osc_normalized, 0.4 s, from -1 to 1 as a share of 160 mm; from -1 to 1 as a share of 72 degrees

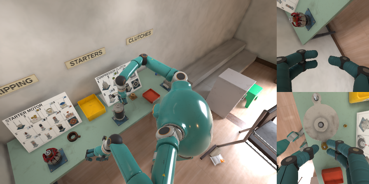R 443 -33 198, 0 0 -100, 79 -62 0, 16, tips 0 -17 145, 12 16 146, -12 16 146. L 425 432 242, 54 27 -79, -76 -25 -60, 20, tips 0 19 130, 12 -18 131, -12 -18 131. Base. Camera 100 606 1087, 22 -65 -73, -95 -32 0

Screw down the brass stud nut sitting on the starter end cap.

[-0.001, -0.015, 0.002, 0.001, 0.000, 0.657, 0.75, 0.000, 0.000, 0.000, 0.000, 0.000, 0.000, 0.000, 0.000, 0.000, 0.000, 0.000, 0.000, 0.000, 0.000, 0.000, 0.68, 0.000, 0.000, 0.000, 0.000, 0.000, 0.000, 0.000, 0.000, 0.000, 0.000, 0.000, 0.000]
